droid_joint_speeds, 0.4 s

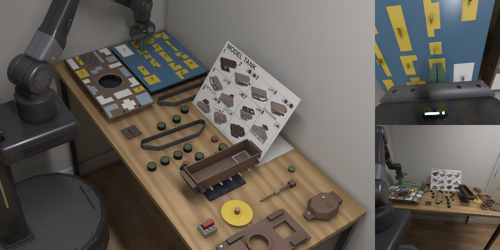R joints -24 55 70 0 55 115, 628 183 856, 0 0 -100, -100 1 0, 1. Torso joints 462. Base. Camera -302 -1422 2102, 44 58 -68, 82 -56 5

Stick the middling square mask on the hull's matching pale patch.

[0.00, -0.05, 0.00, 0.00, 0.05, 0.00, 1.00, 0.000, 0.000, 0.000, 0.000]
